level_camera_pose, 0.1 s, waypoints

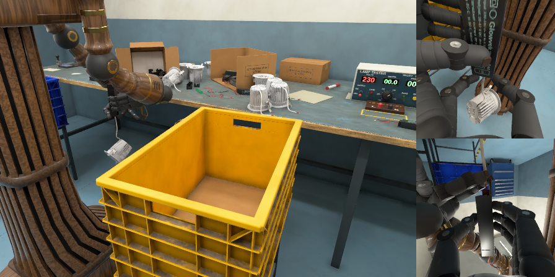R -414 370 1201, -97 19 16, -17 -1 -99, 20, tips 0 -19 144, 23 18 146, 0 18 146, -23 18 146. L -426 436 1205, 5 36 -93, -100 1 -5, 22, tips 0 21 145, 23 -102 130, 0 -19 146, -23 -99 133. Camera 1172, 0 42 91, 100 0 0
R396592550403519516483499401020t500500500i500500500m500500500r500500500 L394609551505536407400501495022t500500500i500500500m500500500r500500500

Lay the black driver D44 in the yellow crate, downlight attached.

R396592550403519516483499401005t500528486i500481492m500482493r500483493 L393609555505536407400501495021t500499499m500499500r500496496
